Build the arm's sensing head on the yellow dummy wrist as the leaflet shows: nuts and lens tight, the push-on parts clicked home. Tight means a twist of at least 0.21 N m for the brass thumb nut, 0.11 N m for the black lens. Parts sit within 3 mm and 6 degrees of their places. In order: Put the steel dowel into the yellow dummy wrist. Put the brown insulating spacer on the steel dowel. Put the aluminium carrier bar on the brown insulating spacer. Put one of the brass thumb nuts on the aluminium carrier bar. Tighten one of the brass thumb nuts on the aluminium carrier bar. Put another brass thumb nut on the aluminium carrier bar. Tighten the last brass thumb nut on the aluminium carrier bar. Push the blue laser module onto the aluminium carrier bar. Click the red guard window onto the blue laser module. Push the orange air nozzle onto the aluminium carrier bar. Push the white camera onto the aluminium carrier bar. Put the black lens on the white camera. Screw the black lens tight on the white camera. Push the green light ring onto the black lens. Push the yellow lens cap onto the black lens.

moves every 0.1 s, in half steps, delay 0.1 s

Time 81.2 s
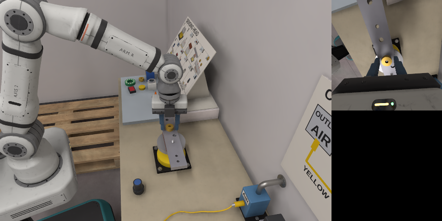C539 R502641401500600500600500499041e419541390

R497446510
R490432534
R482426562
R476442588
R471464604502500499500
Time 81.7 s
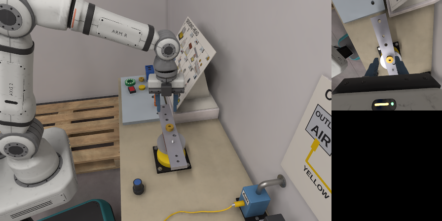C539 R499626410500600500600500499044e413539391

R469484612501494494500
R469498615502484489500
R471508616503468480500
R476512615505454472500
R476516615506444467500
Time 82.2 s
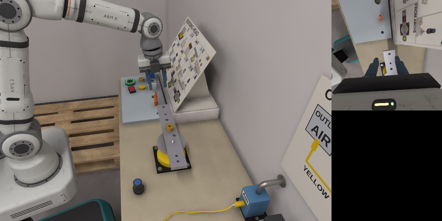C539 R491624441511599502598489516044e406538398

R476522615505436465500
R474526616502430472500
R471528616498426480500
R471532611494426485500
R471536608492424489500
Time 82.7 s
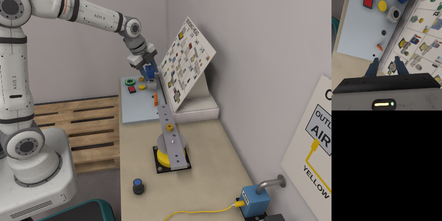C539 R483630472530594517565467569044e402538403

R470538607492424489500
R470542607490426490500
R468546604484426494500
R467552602478428501500
R466556597473432510500
